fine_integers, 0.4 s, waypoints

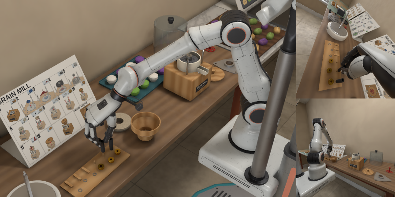R 480 425 98, 0 1 -100, 43 90 1, 5, tips 21 54 176, 34 81 178, 9 79 178, -14 58 83, -30 58 75. Base. Camera -419 1211 1275, 50 -59 -63, -76 -65 1
47955,42463,9843,6936,30625,88,498,2132,5373,17624,3366,8076,17833,858,7925,17776,-1387,5769,8312,-3022,5785,7531,0,0,0

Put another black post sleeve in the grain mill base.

47935,42480,10576,6936,30636,54,0,2224,6118,17425,3264,7571,17631,858,7628,17578,-1407,5994,8005,-3030,5903,7233,16,0,-2
